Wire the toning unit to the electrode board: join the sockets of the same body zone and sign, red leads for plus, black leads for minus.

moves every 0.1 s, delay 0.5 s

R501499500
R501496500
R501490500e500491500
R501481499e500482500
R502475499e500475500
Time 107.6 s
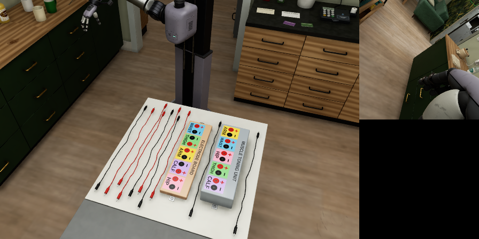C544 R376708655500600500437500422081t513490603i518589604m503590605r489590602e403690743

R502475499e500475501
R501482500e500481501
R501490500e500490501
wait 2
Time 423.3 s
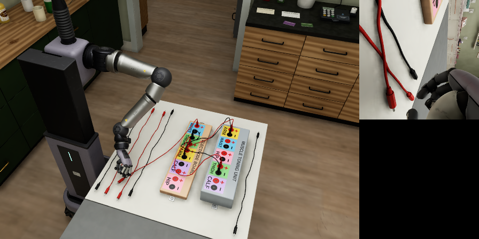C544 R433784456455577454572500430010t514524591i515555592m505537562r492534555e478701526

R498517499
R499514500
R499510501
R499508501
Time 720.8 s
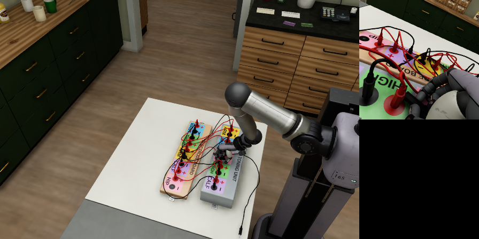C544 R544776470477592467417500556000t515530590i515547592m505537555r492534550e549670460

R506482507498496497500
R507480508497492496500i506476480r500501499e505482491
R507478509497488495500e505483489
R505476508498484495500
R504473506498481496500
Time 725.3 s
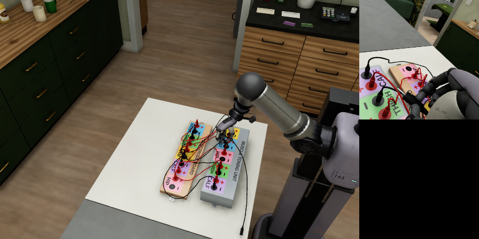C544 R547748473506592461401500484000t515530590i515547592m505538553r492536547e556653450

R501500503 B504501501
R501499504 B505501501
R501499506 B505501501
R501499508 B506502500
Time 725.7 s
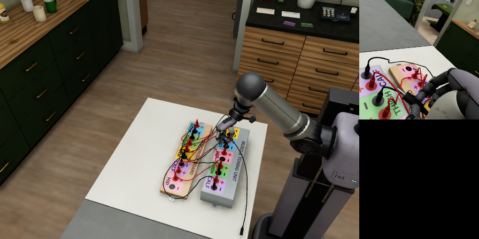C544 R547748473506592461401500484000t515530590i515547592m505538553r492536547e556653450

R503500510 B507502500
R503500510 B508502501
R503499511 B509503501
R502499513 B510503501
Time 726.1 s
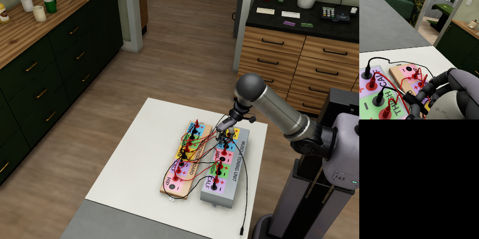C544 R547748472506592461401500484000t515530590i515547592m505538553r492536547e555654449

R503499514 B510503501
R503499515 B511503502
R503500517500501500500 B511503502
R504500517 B512503501
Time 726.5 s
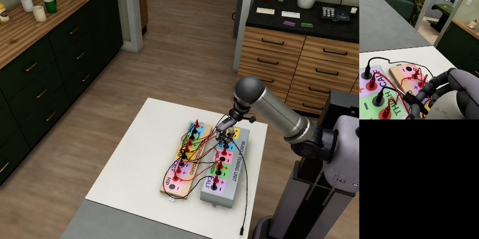C544 R547748472506592461401500484000t515530590i515547592m505538553r492536547e554655447

R504499518e495515509 B513503501
R504499519 B514504502
R504499520 B514504502
R504499521 B515504501
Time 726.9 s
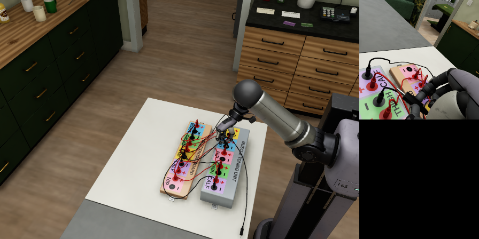C544 R547748472507592461401500483000t515530590i515547592m505538553r492536547e553658445

R504499522500501500500 B515504501
R504500522 B515504502
R504499523 B516504502
R505500524 B516505502
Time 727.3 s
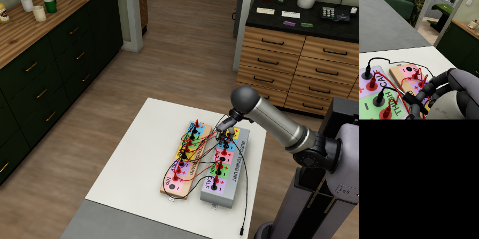C544 R547748472507592460401500484000t515530590i515547592m505538553r492536547e551662442

R505500523 B516505502
R505499523501501500500 B517505502
R505499524 B517504502
R504499524 B517504502
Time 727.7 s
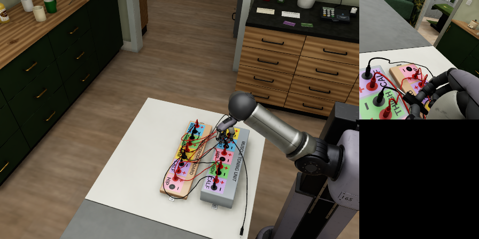C544 R547748472506592460401500484000t515530590i515547592m505538553r492536547e549667439

R504500524 B517504502
R504499524500500500500 B517505502
R504499523 B516505502
R505499524 B516505502
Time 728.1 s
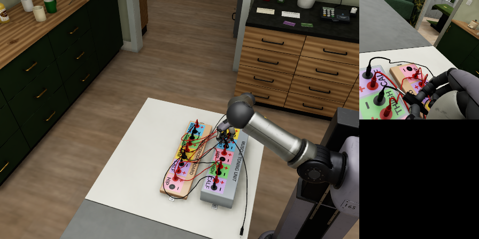C544 R548748473506592460401500484000t515530590i515547592m505538553r492536547e548673435

R505499524 B516504502
R505500524500501500500 B516504502
R504499523 B516504502
R504499523 B515504501
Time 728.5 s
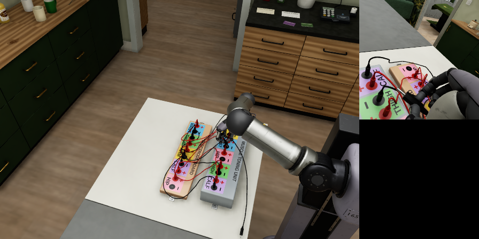C544 R547748473506592460401500484000t515530590i515547592m505538553r492536547e549678433

R505499521501501500500 B515504501
R505499521 B514504502
R504500520 B514504502
R504499519 B513504501
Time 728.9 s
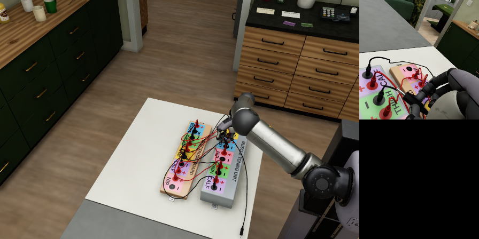C544 R547748473507591460401500483000t515530590i515547592m505538553r492536547e554677432

R504499519 B513503501
R504499518 B512503502
R504499517 B511503502
R503499515501501500500 B510503501
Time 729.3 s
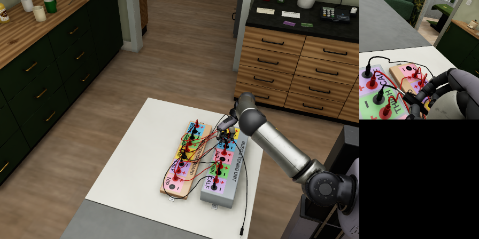C544 R548748473506591460401500484000t515530590i515547592m505538553r492536547e559677431

R504499514 B510503501
R503499513 B509503501
R502499511 B508502501
R502499510 B507502501
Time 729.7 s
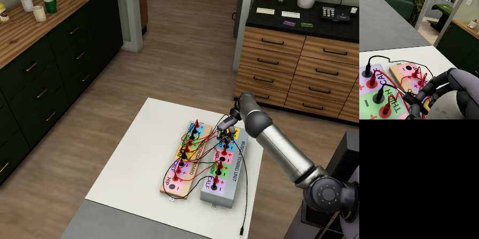C544 R548748474506592460401500484000t515530590i515547592m505538553r492536547e564679430

R502499509 B506501501
R502499508500500500500 B505501500
R502499506 B505501500
R502499505 B504501500
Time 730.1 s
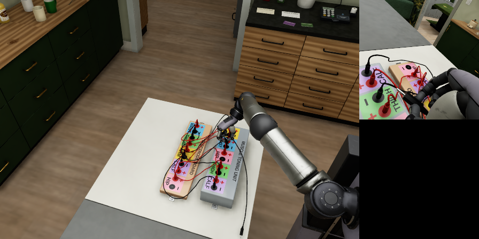C544 R548748474506592461401500484000t515530590i515547592m505538553r492536547e568681429

R502499503 B503501501
hold
hold
hold
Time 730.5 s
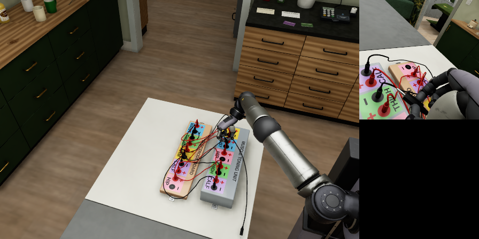C544 R548748475506592461401500484000t515530590i515547592m505538553r492536547e571683429

hold
hold
hold
hold
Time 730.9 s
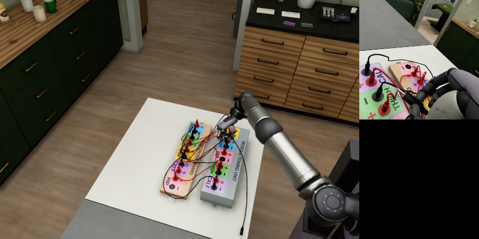C544 R548748475507592461401500484000t515530590i515547592m505538553r492536547e573685429

hold
hold
hold
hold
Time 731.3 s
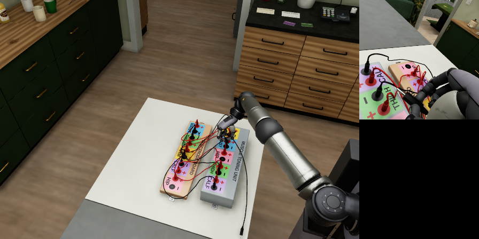C544 R548748475507592461401500484000t515530590i515547592m505538553r492536547e573685429

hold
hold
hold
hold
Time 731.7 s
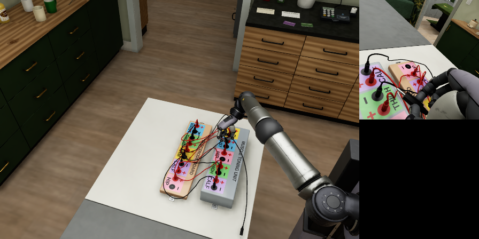C544 R548748475507592461401500484000t515530590i515547592m505538553r492536547e573685429

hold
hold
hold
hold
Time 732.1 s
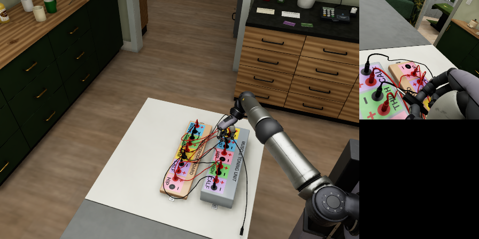C544 R548748475507592461401500484000t515530590i515547592m505538553r492536547e573685429

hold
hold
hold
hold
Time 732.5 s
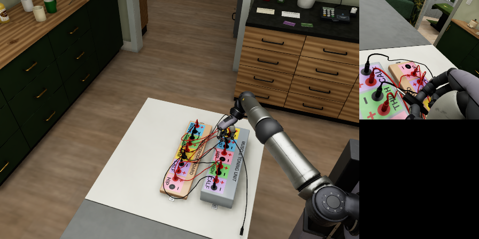C544 R548748475507592461401500484000t515530590i515547592m505538553r492536547e573685429

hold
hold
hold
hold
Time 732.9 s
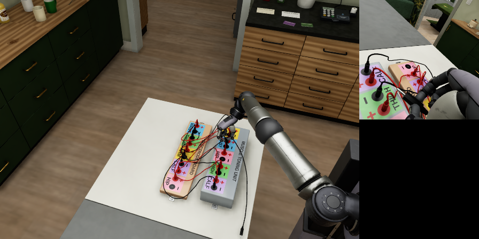C544 R548748475507592461401500484000t515530590i515547592m505538553r492536547e573685429

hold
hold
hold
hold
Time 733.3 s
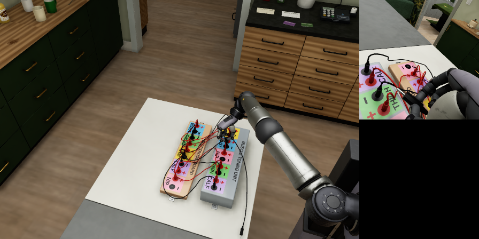C544 R548748475507592461401500484000t515530590i515547592m505538553r492536547e573685429

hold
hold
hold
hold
